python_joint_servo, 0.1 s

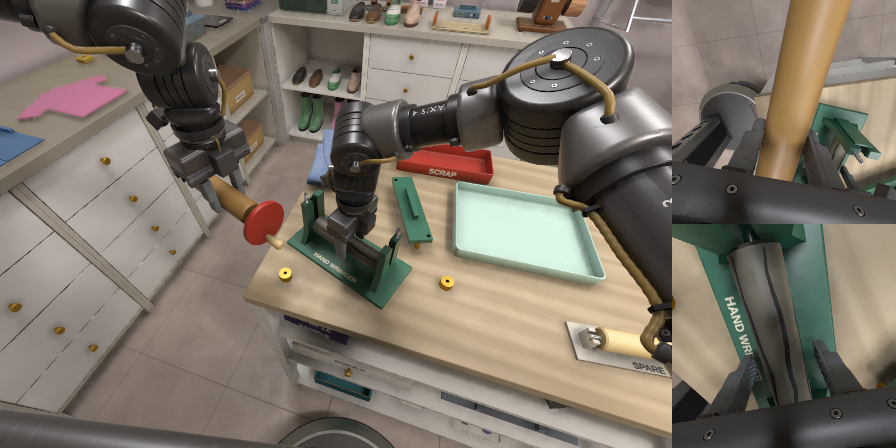R joints 102 -7 -120 81 -60 16 -58, 524 15 59, 0 0 -100, 84 -54 0, 63. L joints 126 31 -120 115 -69 24 47, 479 238 224, 0 0 -100, 84 -55 0, 40. Torso joints 737. Base. Camera 128 8 589, 65 7 -76, 10 -99 0
right.servo_j([1.774, -0.121, -2.091, 1.416, -1.056, 0.279, -1.014])
right.gripper.move(0.063)
left.servo_j([2.202, 0.550, -2.087, 2.013, -1.199, 0.412, 0.824])
left.gripper.move(0.040)
torso.move(0.737)
base.move(0.000, 0.000, 0.000)

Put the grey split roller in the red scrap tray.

right.servo_j([1.775, -0.121, -2.089, 1.418, -1.057, 0.279, -1.012])
right.gripper.move(0.031)
left.servo_j([2.205, 0.549, -2.086, 2.014, -1.201, 0.414, 0.825])
left.gripper.move(0.031)
